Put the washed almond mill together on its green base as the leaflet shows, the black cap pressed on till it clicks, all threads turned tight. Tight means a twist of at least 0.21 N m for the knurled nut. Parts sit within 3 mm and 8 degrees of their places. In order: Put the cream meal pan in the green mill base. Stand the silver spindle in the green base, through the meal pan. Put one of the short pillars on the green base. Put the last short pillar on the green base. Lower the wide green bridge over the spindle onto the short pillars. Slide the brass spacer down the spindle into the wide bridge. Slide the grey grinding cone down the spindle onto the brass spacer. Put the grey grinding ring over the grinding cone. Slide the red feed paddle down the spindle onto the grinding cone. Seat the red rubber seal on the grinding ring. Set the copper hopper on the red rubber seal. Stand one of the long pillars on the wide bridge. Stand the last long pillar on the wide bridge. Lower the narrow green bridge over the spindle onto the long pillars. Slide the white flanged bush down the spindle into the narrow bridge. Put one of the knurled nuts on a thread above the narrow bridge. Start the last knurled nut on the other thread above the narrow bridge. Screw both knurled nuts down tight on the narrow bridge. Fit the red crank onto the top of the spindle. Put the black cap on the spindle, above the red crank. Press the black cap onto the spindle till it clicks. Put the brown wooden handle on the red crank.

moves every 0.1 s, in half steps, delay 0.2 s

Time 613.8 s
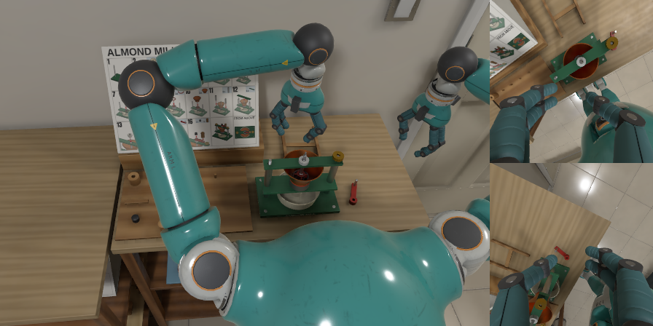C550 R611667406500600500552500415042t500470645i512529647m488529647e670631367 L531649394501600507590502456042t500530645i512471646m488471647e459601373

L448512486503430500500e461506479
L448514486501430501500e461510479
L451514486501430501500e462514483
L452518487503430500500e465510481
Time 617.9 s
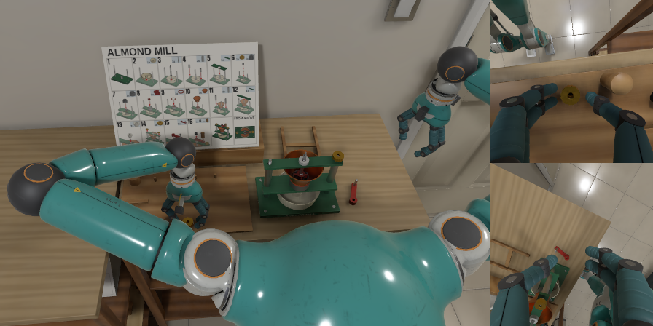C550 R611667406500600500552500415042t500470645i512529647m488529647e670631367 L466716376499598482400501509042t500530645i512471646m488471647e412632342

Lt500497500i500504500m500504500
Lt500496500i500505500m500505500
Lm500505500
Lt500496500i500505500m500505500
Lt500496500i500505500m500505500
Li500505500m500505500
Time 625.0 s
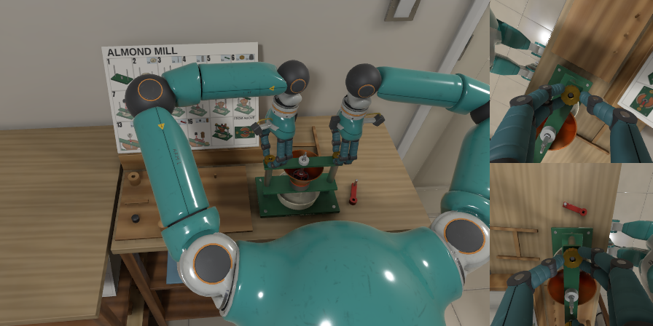C550 R565678405500600500504500400019t500481645i512518646m488518646e639629397 L521678400487599489460504591020t500520645i512482646m488483646e458616383

R500502500500612500500 L501504499500612500500
R500502500500612500500 L500504497501612501500
R500502500499612501500e502482490 L499504499500612500500
R500502500500612500500 L497504500499612501500
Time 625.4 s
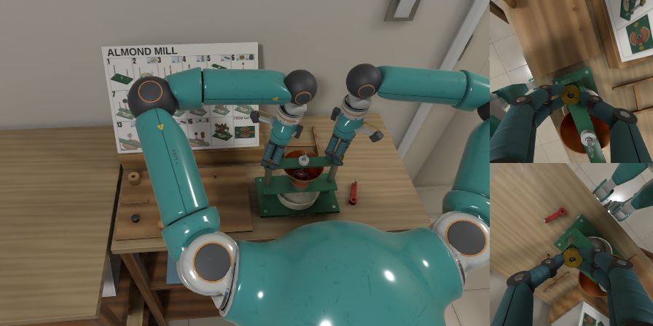C550 R566678405500600500429500430019t500481645i512517646m488517646e639625395 L521678400484599503541504591020t500520644i512482646m488483646e458618384

R500502500500612500500 L497504500499614501500e468522495
R500502500500612500500 L497504500499614501500
R500502500500614500500e500478489 L497504500500614500500
R500502500500612500500 L496504501500612500500e461526487
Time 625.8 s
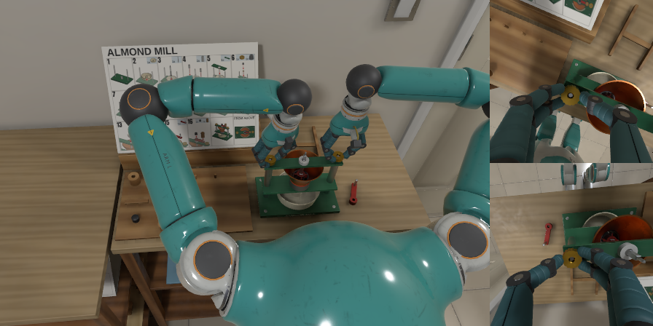C550 R566678405500600500400500505019t500481645i512517646m488517646e639621393 L521678399491599515595504531020t500520644i512482646m488483646e452622384

R499502499500612500500 L497504503499612501500
R499502499500614500500 L497504503499614501500
R499502499500614500500e496480490 L497504503497614500500e471532492
R499502499500610500500 L497504503499612501500
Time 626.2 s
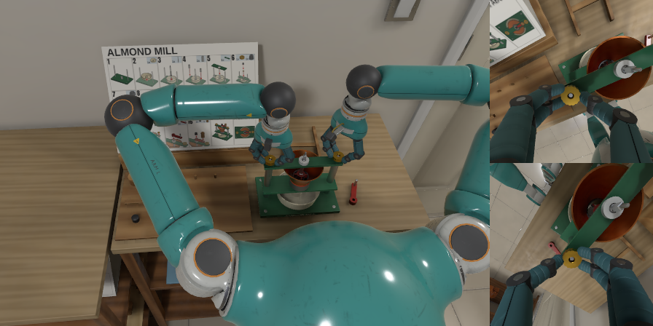C550 R566678404500600500437500578019t500481645i512517646m488517646e639617391 L521678399504598517587504450020t500520644i512482646m488483646e444628382

R497502500500610500500 L498504504500612500500
R497502500500612500500e493478490 L498506504499612499500e494530505
R497502500501612501500 L498504504499612501500
R497502500501612501500 L501504504499614501500
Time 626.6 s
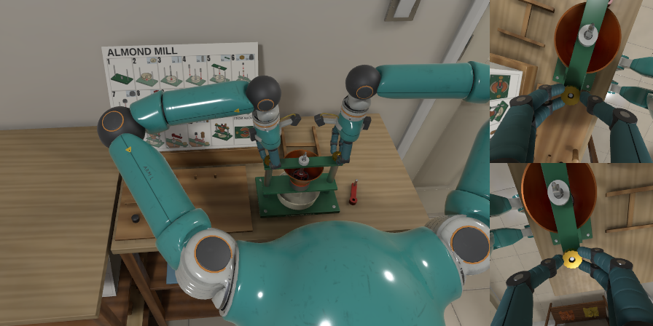C550 R565678404501600500516500599019t500481644i512517646m488517646e638613389 L520678399515599508520505402020t500520644i512482646m488483646e440635381

R499502501499600501500e493480490 L501506504499602501500
R499502501499578501500 L500504503500580500500
R497502500500550500500 L501504501500550500500
R497502500500522500500 L500504500499522501500
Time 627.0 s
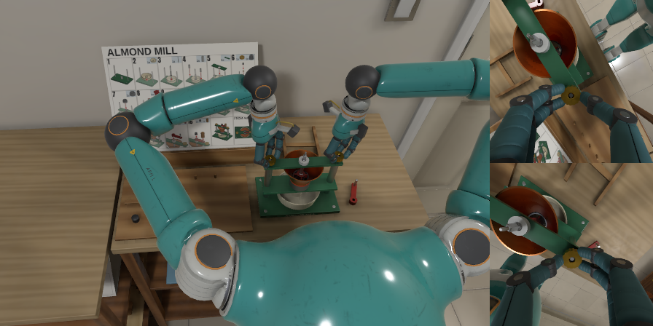C550 R565678404500600500582500557019t500481644i512517646m488517646e637609387 L520678400516599494444504417020t500520645i512482646m488484646e442640384

hold
hold
Rt500510497i500492497m500492498 Lt500490497i500510497m500507498
R499500501t500503499i500497499m500497499 Lt500497499i500503499m500502499
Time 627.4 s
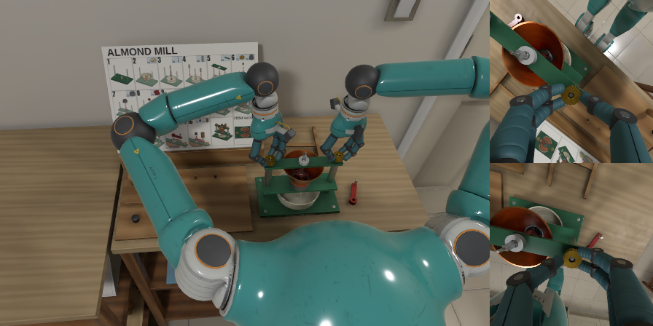C550 R565678404500600500593500537020t500481645i512518646m488518646e636607386 L520678400514599491427504432021t500521645i512482646m488484646e443642385

Rt500499500i500501500m500501500 Lt500501500i500499500m500499500
Rt500498500i500502500m500502500 Lt500502500i500498500m500498500
Rt500497500i500503500m500503500 Lt500503500i500497500m500497500
Rt500496500i500504500m500504500 Lt500504500i500496500m500496500
Rt500495500i500506500m500506500
Rm500506500 Lt500501500i500496500m500495500
Rm500503500 Lt500501500m500496500
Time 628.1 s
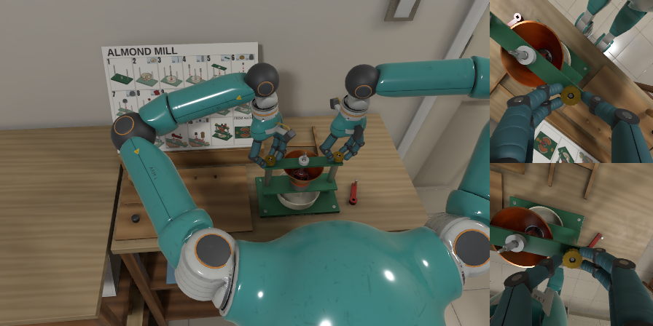C550 R565678404500600500593500537026t500477645i512521646m488521647e636608386 L520679400514599491427504432027t500524645i512479647m488481646e443642385

Rt500499501 Lm500496500
R500500500500496500500 L500498500500496500500t500501501
R499500499500478500500 L501498499500478500500
R500500497500452500500 L500498497501454499500e486484488
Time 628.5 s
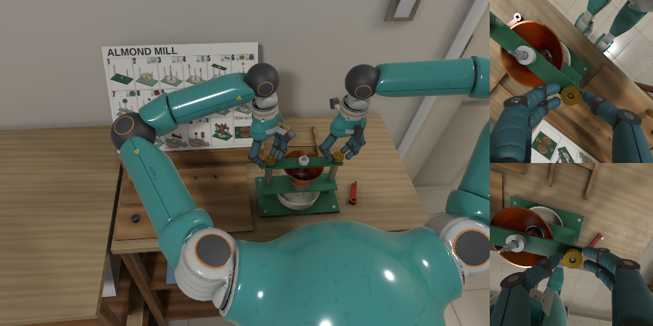C550 R565678404500600500593500537035t500474645i512525646m488526647e636608386 L520679400514599491427504432033t500526645i512475647m488476646e443642385

R503500497500424500500 L500498497501424499500
R501498499500402500500e507516507 L500496497501402499500
R503500500500392500500 L502498496500392500500
R503500500500390500500 L503500497501390499500e495472489
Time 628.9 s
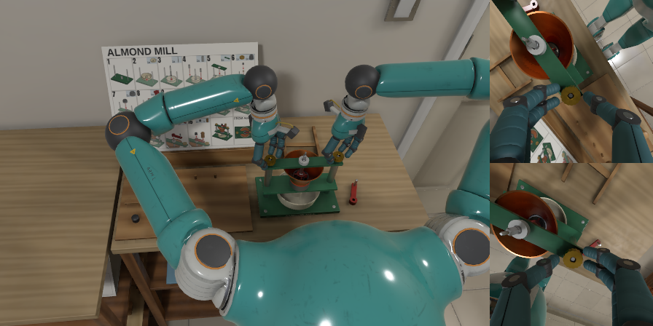C550 R565678404500600500575500566035t500473646i512525646m488526647e637610387 L520678400516599496453505412035t500526646i512475647m488475646e441639383

R503500500500390500500 L504500499501392499500
R503500500500390500500e504516507 L503500497501392499500e511468498
R501502499500390500500 L503500500500390497500
R500500500500390500500 L503500500500390497500
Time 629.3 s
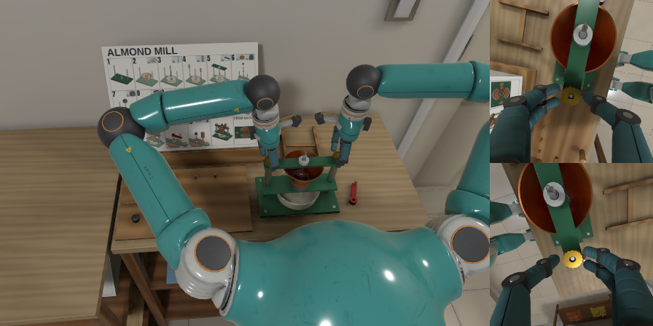C550 R565678404500600500503500600035t500474646i512525646m488526647e638614390 L521678399514599510532505405035t500526646i512475647m488475646e440633381

R501500501500390500500e503518509 L504500502500390500500e531466509
R503500503500390500500 L504500502500390500500
R501500501500390500500 L504498502501390499500
R500500503500390500500e500516508 L501500501501390499500e535474508
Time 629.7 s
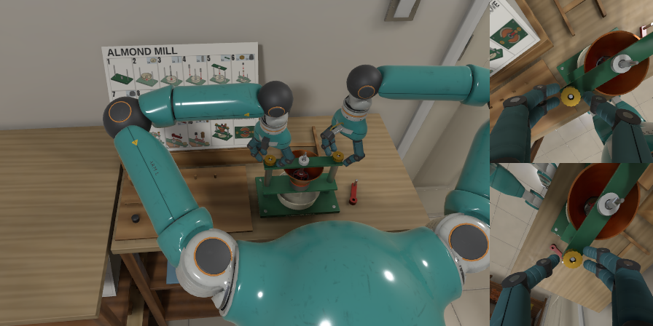C550 R566678404500600500429500571035t500474646i512525646m488526647e639618391 L521678400503599517591504458035t500526646i512475647m488475646e445627382

R500500503500390500500 L501500501500390500500
R499500501500388500500 L503500503500390500500
R499502501500388500500e500518508 L501500504501392499500e527480502
R499500501500390500500 L498498504501390499500
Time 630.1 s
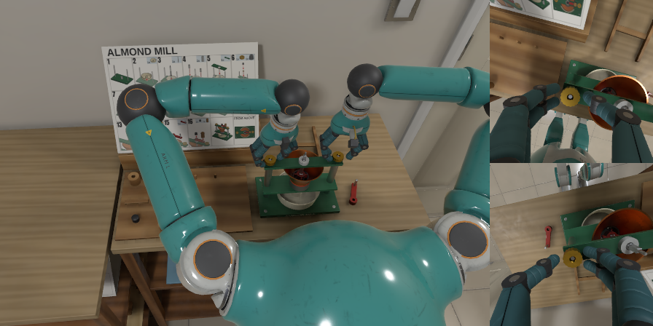C550 R566678404500600500400500496035t500474646i512525646m488526647e640622393 L521678400490599514592504538035t500526646i512475647m488475646e453621384

R499500501500390500500 L500498503501390499500
R499500501500390500500e497516508 L500500503501390499500
R499500501500390500500 L498500504501390499500
R497500500500390500500 L497500503500392500500e497486491
